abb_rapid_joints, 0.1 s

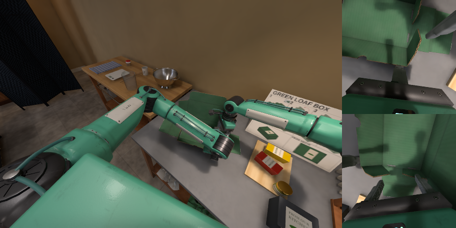R joints 87 22 -104 84 90 -77 -50, 623 -77 81, -4 -2 -100, 92 38 -5, 90. L joints 78 10 -106 106 54 -82 109, 488 -53 40, 34 2 -94, 9 -100 0, 0. Torso joints 713. Base. Head 24 45. Camera 128 33 646, 64 29 -71, 41 -91 0
T_ROB_R: MoveAbsJ [87.0,21.8,-103.9,83.9,90.5,-76.9,-50.2], vmax, fine, tool0;
T_ROB_R: g_MoveTo 89.5;
T_ROB_L: MoveAbsJ [78.4,9.8,-105.8,106.2,54.2,-82.1,108.6], vmax, fine, tool0;
T_ROB_L: g_MoveTo 0.0;
Set_torso [712.9];
Set_base [0.0,0.0,0.0];
Set_head [24.0,45.0];

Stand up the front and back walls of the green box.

T_ROB_R: MoveAbsJ [86.3,21.1,-104.3,82.5,91.7,-77.9,-51.4], vmax, fine, tool0;
T_ROB_R: g_MoveTo 89.2;
T_ROB_L: MoveAbsJ [80.5,10.1,-105.0,106.2,53.4,-83.1,107.8], vmax, fine, tool0;
Set_base [0.0,-0.1,0.0];
